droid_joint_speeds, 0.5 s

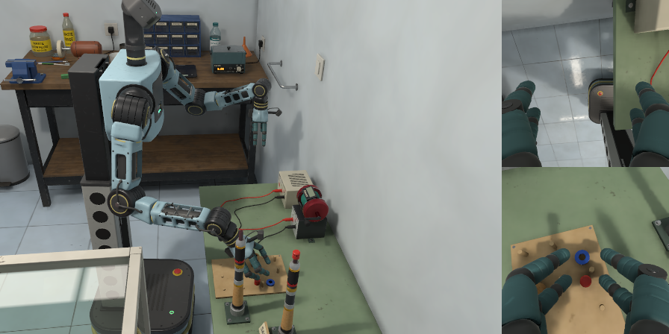R joints -10 14 21 100 24 -56 78, 478 -432 815, 64 -9 -77, -14 -99 0, 34, tips 19 -25 131, 19 25 131, -19 25 131, -19 -25 131. L joints 30 24 -18 94 33 -115 110, 497 254 930, 0 0 -100, 0 -100 0, 112, tips 19 66 131, 19 -66 131, -19 -66 131, -19 66 131. Torso joints 760. Base. Camera 356 -1455 1810, 6 85 -52, 100 -4 5

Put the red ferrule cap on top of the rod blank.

[0.03, -0.03, -0.04, -0.24, 0.01, 0.21, -0.09, 0.70, 0.000, 0.000, 0.000, 0.000, 0.000, 0.000, 0.000, 0.000, 0.000, 0.000, 0.000, 0.000, 0.00, 0.00, 0.00, 0.00, 0.00, 0.00, 0.00, 0.00, 0.000, 0.000, 0.000, 0.000, 0.000, 0.000, 0.000, 0.000, 0.000, 0.000, 0.000, 0.000, 0.000, 0.000, 0.000, 0.000]
